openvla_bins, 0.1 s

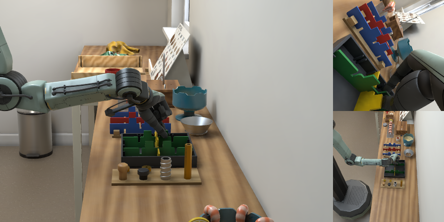R -10 62 1735, 48 80 37, 2 -43 90, 0, tips 19 43 148, 22 69 150, 8 54 77, -14 52 68. Camera 591, 2 -96 -27

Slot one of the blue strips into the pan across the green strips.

128 128 128 128 128 128 7 128 128 128 128 128 128 128 127 129 128 128 129
